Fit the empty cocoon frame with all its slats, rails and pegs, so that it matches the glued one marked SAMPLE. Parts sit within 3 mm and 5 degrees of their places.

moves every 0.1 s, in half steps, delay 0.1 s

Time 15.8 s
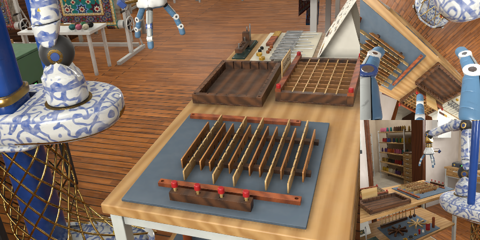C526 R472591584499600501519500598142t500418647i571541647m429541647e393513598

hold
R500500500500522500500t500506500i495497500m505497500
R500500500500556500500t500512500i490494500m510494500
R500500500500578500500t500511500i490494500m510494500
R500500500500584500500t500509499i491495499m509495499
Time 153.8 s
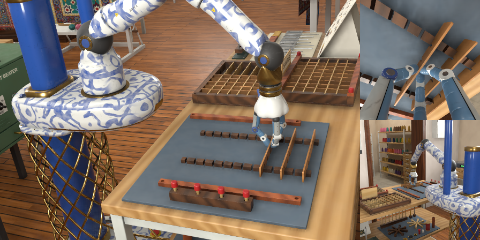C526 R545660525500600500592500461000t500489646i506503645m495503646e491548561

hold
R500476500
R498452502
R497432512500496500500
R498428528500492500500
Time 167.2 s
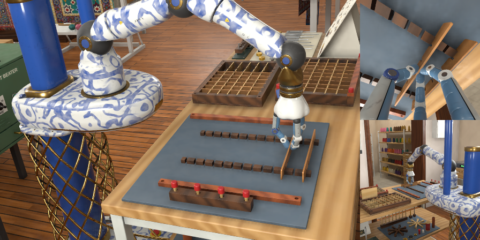C526 R557661519500600500592500461000t500489647i505504646m494504646e495560558

R500452502
R497432512500496500500
R494426529500492500500
R493440559500484500500
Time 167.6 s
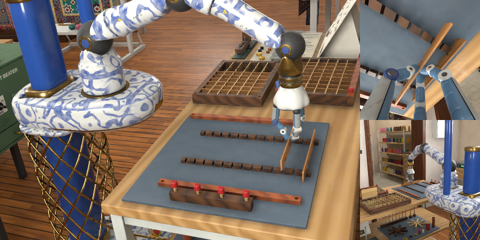C526 R557652520500600500592500461000t500489647i505504646m494504646e493555559

R490462587500476500500
R487482608500470502500
R486490614500468502500
R486496616502468502500
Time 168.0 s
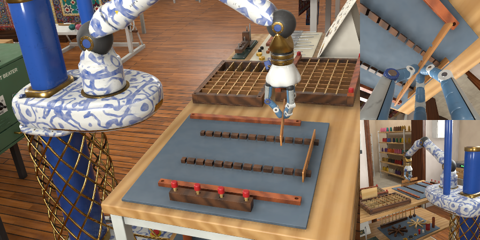C526 R555643537501600499597499477000t500490647i505504646m494504646e489542568

R486498616502468502500
R486500616500468502500
R488500615500468500500
R486500616500468500500e491478553
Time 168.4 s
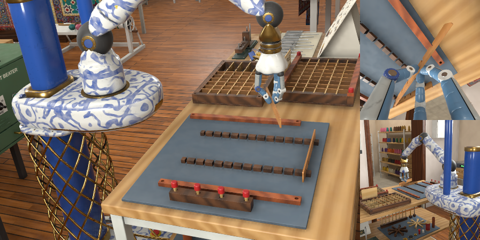C526 R552643564500600499600500503000t500490647i505504646m494504646e485532581

R486500618502468502500e493482553
R488500617500468502500
R488500615500468502500
R488500615502468500500
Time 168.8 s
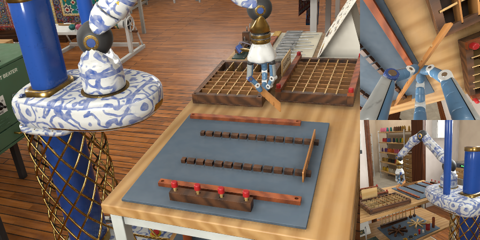C526 R549643588500600499597500526000t500489647i505504646m494504646e484529592

R486498616502468500500
R488498613500468500500
R488500615500468500500
R490500615500468500500
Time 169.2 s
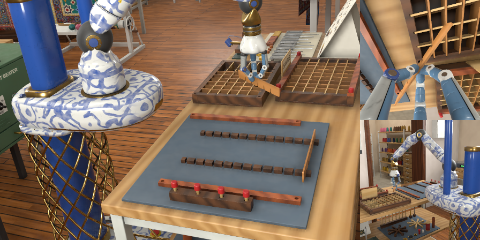C526 R547642610500600500589500545000t500489647i505504646m494504646e483529599

R490500615502468500500
R490500615502468500500
R492498615500468500500
R494498617500468500500
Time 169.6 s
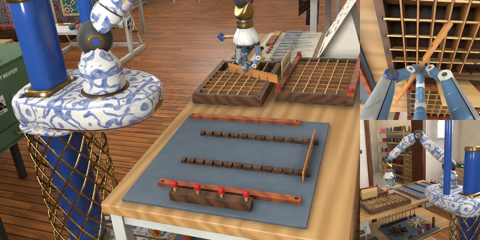C526 R545643634500600500576500565000t500489647i505504646m494504646e483531609

R494500617500466500500
R498500617502466500500
R500502614502466500500
R503512602500470500500
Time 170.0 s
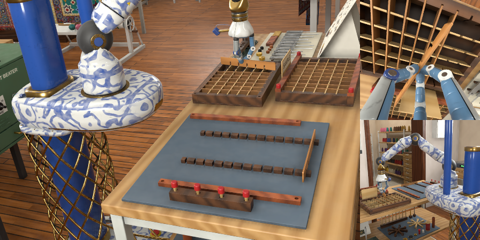C526 R544643658500600500558500581000t500489647i505504646m494504646e485537620

R504522588500474498500
R503534560502482498500
R501540534502490500500
R501528514
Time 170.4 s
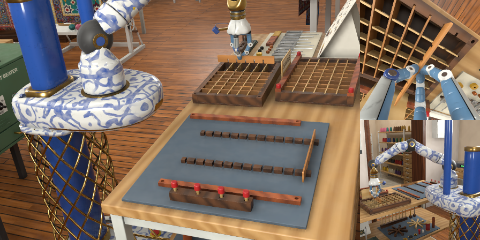C526 R544647677500600500542500591000t500489647i505504646m494504646e488548630

hold
R500500500
hold
R500500498500500498500
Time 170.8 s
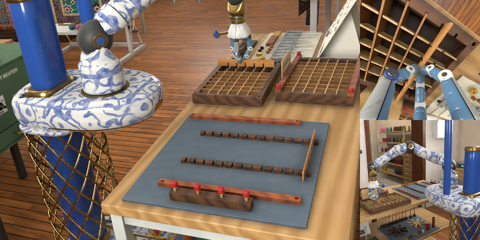C526 R544651679499600500540500591000t500489647i505504646m494504646e489551631

hold
R498498500498500500500
R498500500496498504500
R500502500497498506500
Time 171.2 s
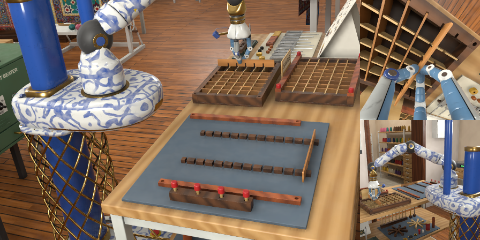C526 R544651678500600500540500591000t500489647i505504646m494504646e489551631

R500504498497500506500
R500504498496500504500
R500506500
R500506500
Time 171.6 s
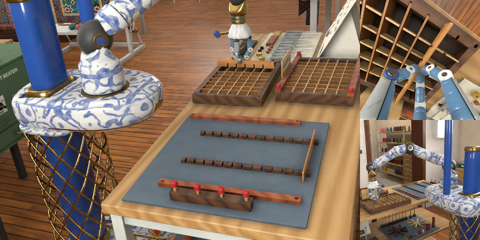C526 R544652678496600497539505592000t500489647i505504646m494504646e490554632

R500504502500500502500
hold
R502500504
R504502504500500498500
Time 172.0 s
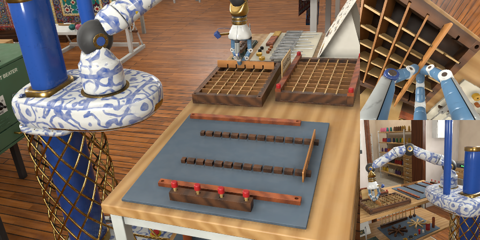C526 R544653679495600497539505592000t500489647i505504646m494504646e490555633

R504504502497500494500
R502506498
R498504496500500496500
R497502494500500498500
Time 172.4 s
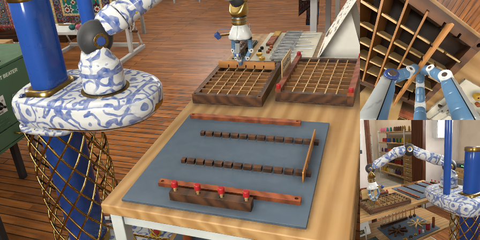C526 R545654679497600496539505592000t500489647i505504646m494504646e490555633

R498500496
hold
R498500500
R498502502
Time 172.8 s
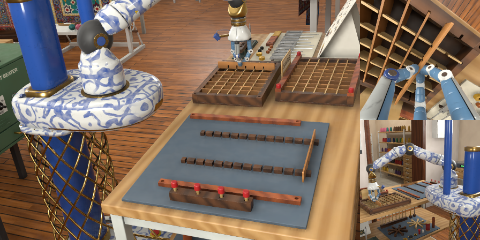C526 R544654678498600496539505592000t500489647i505504646m494504646e490555633

R500506502
R500508500
R500504500
hold
